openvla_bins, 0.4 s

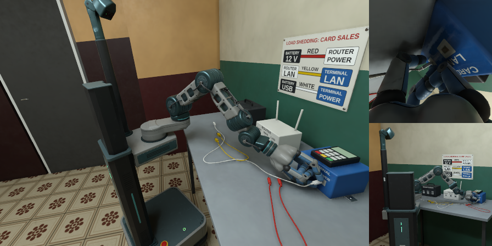R 459 193 572, 74 54 -40, 22 -76 -61, 14, tips 0 -27 158, -23 0 97, 0 7 155, 15 0 128. Base. Camera 497, -10 -92 -39

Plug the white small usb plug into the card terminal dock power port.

128 128 128 128 128 128 14 128 128 128 128 128 128 128 126 125 128 128 128 128 128 128
